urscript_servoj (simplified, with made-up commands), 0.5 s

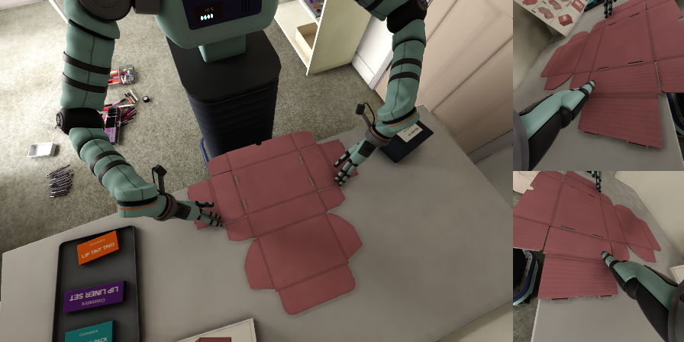R joints 24 42 -20 96 92 -96 9, 432 -253 815, -29 -8 -95, 62 74 -25, 24, tips 47 87 63, 22 118 85, 3 129 85. L joints 40 59 -50 93 99 -69 7, 450 249 816, -29 7 -95, -64 73 25, 24, tips 46 -87 62, 22 -121 81, 3 -127 88. Torso joints 276. Base. Camera 656 -141 1473, -38 15 -91, 36 93 0
right: servoj([0.4183, 0.7409, -0.3457, 1.6766, 1.6085, -1.6840, 0.1624])
right: rq_move(180)
right: set_thumb([0.047, 0.087, 0.063])
right: set_index([0.022, 0.118, 0.085])
right: set_middle([0.003, 0.129, 0.085])
left: servoj([0.7031, 1.0256, -0.8655, 1.6302, 1.7233, -1.2052, 0.1238])
left: rq_move(178)
left: set_thumb([0.046, -0.087, 0.062])
left: set_index([0.022, -0.121, 0.081])
left: set_middle([0.003, -0.127, 0.088])
set_torso([0.276])
set_base([0.000, 0.000, 0.0000])

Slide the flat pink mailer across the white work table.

right: servoj([0.3250, 0.7754, -0.3168, 1.7960, 1.6107, -1.6969, 0.2018])
right: rq_move(183)
right: set_index([0.023, 0.120, 0.082])
right: set_middle([0.004, 0.126, 0.089])
left: servoj([0.6222, 1.1060, -0.8755, 1.8204, 1.6578, -1.1731, 0.2225])
left: rq_move(177)
left: set_thumb([0.047, -0.086, 0.062])
left: set_middle([0.006, -0.126, 0.086])
set_base([0.000, 0.000, -0.0001])
